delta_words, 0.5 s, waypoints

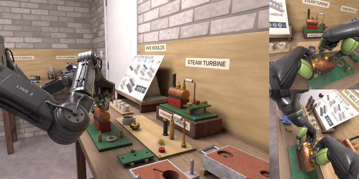R -151 217 845, 1 100 1, 34 -1 94, 8, tips 16 31 125, 15 64 126, 7 45 70, -9 41 62, -22 40 56. L -167 257 884, 29 72 -63, -91 0 -42, 44, tips 16 -16 124, 21 -74 125, 4 -76 126, -12 -70 122, -27 -71 109. Camera 1196, 0 18 98, 100 1 0

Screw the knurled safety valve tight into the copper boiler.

R right 0 close 7t486505500i514495500m500500500r500500500l500500500 L right 0 tipaway 0 close 15t500486498i500508498m500506498r500501500l500500500
